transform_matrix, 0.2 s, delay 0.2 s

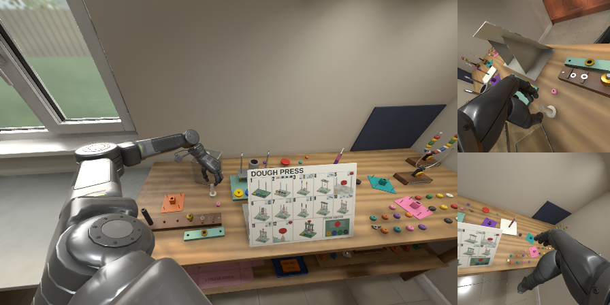R 587 -176 497, 0 0 -100, 96 26 0, 96, tips 15 -12 123, 21 106 124, 4 106 125, -13 107 122, -28 104 102. L 393 443 107, 0 0 -100, -26 96 0, 32, tips 15 -24 125, 24 -70 125, 6 -70 126, -10 -41 66, -21 -39 60. Base. Head 40 36. Camera 62 58 644, 61 52 -59, 64 -77 0
right matrix: -0.263 0.965 0.000 0.587 0.965 0.263 -0.003 -0.176 -0.003 0.000 -1.000 0.497; gripper: 0.096; thumb: 0.015 -0.012 0.123; index: 0.021 0.106 0.124; middle: 0.004 0.106 0.125; ring: -0.013 0.107 0.122; little: -0.028 0.104 0.102
left matrix: -0.965 -0.263 0.000 0.393 -0.263 0.965 -0.002 0.443 0.001 -0.002 -1.000 0.107; gripper: 0.032; thumb: 0.015 -0.024 0.125; index: 0.024 -0.070 0.125; middle: 0.006 -0.070 0.126; ring: -0.010 -0.041 0.066; little: -0.021 -0.039 0.060
base: 0.000 0.000 0.000
head: 0.697 0.630

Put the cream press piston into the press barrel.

right matrix: -0.263 0.965 0.001 0.587 0.965 0.263 -0.004 -0.176 -0.004 0.000 -1.000 0.497
left matrix: -0.967 -0.255 -0.001 0.392 -0.255 0.967 -0.003 0.443 0.002 -0.003 -1.000 0.092; gripper: 0.015; thumb: 0.016 -0.037 0.122; index: 0.023 -0.063 0.124; middle: 0.006 -0.062 0.124; ring: -0.010 -0.041 0.064; little: -0.021 -0.039 0.058
head: 0.696 0.629
